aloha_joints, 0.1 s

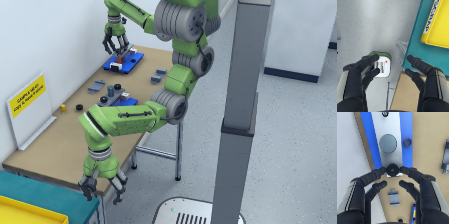R joints 23 -5 63 48 50 -134 -141, 496 -375 981, 0 -1 -100, -98 21 0, 29, tips 18 -22 147, 18 23 146, -18 22 146, -18 -22 146. L joints 65 -27 60 82 114 155 -128, 223 505 986, 0 0 -100, 100 6 0, 60, tips 18 38 147, 18 -38 147, -18 -38 147, -18 38 147. Torso joints 823. Base. Camera -123 1251 1836, 18 -80 -57, -97 -23 2
[1.138, -0.465, 1.047, 1.437, 1.981, 2.713, -2.237, 0.48, 0.018, 0.038, 0.147, 0.018, -0.038, 0.147, -0.018, -0.038, 0.147, -0.018, 0.038, 0.147, 0.403, -0.091, 1.106, 0.836, 0.865, -2.341, -2.467, 0.23, 0.018, -0.022, 0.147, 0.018, 0.023, 0.146, -0.018, 0.022, 0.146, -0.018, -0.022, 0.146, 0.823, 0.000, 0.000, 0.000]

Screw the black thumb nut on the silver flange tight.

[1.138, -0.465, 1.046, 1.437, 1.982, 2.713, -2.237, 0.48, 0.018, 0.038, 0.147, 0.018, -0.038, 0.147, -0.018, -0.038, 0.147, -0.018, 0.038, 0.147, 0.409, -0.102, 1.072, 0.902, 0.895, -2.380, -2.782, 0.18, 0.019, -0.019, 0.147, 0.018, 0.020, 0.146, -0.018, 0.018, 0.146, -0.018, -0.018, 0.146, 0.823, 0.000, 0.000, 0.000]
